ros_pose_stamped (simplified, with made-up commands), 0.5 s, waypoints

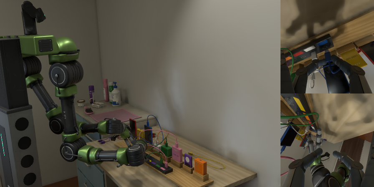R 329 -354 110, 28 85 -45, -90 7 -43, 66, tips 0 -21 146, 12 103 128, -12 21 146. L 456 -239 78, 60 -5 -80, 51 80 33, 55, tips 0 17 144, 12 -104 128, -12 -7 141. Base. Camera -608 -1476 748, 66 72 -23, 73 -68 -5
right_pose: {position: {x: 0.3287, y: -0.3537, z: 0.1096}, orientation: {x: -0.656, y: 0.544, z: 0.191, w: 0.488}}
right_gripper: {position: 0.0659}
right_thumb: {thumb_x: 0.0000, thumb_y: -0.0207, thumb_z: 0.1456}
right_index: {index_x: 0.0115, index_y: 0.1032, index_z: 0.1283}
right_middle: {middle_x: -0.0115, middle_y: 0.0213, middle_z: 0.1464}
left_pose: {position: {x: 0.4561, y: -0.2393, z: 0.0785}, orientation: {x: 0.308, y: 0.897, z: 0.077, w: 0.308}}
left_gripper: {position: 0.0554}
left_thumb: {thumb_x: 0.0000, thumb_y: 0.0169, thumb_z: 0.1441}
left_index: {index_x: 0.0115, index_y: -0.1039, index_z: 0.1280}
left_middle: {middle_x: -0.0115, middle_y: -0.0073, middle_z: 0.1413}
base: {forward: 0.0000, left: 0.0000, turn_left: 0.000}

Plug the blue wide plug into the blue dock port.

right_pose: {position: {x: 0.3286, y: -0.3537, z: 0.1098}, orientation: {x: -0.656, y: 0.544, z: 0.190, w: 0.488}}
right_gripper: {position: 0.0664}
right_index: {index_x: 0.0115, index_y: 0.1035, index_z: 0.1281}
right_middle: {middle_x: -0.0115, middle_y: 0.0213, middle_z: 0.1463}
left_pose: {position: {x: 0.4596, y: -0.2449, z: 0.0685}, orientation: {x: 0.265, y: 0.913, z: 0.061, w: 0.303}}
left_gripper: {position: 0.0404}
left_thumb: {thumb_x: 0.0000, thumb_y: -0.0036, thumb_z: 0.1356}
left_index: {index_x: 0.0115, index_y: -0.1035, index_z: 0.1279}
left_middle: {middle_x: -0.0115, middle_y: 0.0116, middle_z: 0.1315}
